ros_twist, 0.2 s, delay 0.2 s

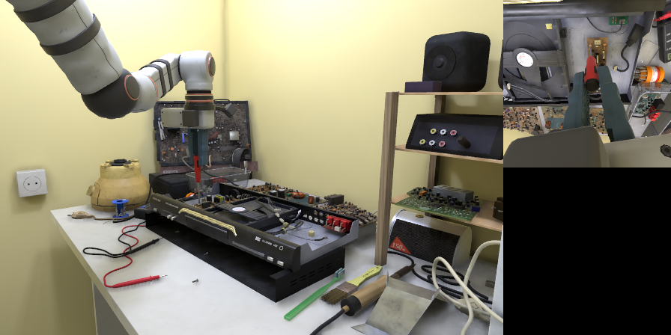R 477 -292 921, 0 0 -100, 39 92 0, 14. Camera -353 -533 1070, 97 14 -19, 15 -99 0

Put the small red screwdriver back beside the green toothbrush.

twist: {linear: {x: -0.053, y: 0.026, z: 0.002}, angular: {x: -0.17, y: 0.06, z: -1.94}}
gripper: {position: 0.005}
